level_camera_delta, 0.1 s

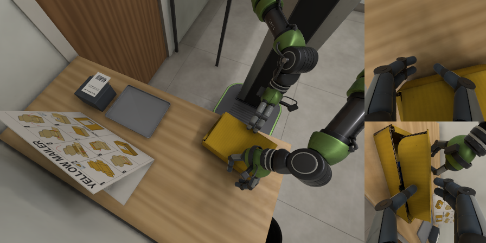R 220 554 223, -49 49 -72, -28 -87 -41, 33, tips 0 -25 145, 12 25 147, -12 25 147. L 155 616 68, -37 90 -24, -55 0 83, 34, tips 0 25 145, 12 -26 146, -12 -25 146. Base. Camera 670, -4 91 41, 100 5 0

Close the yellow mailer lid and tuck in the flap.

R498513504506494496502t500498501i500500500m500500500 L501502502500500500502t500502501i500500500m500500500 B500500500
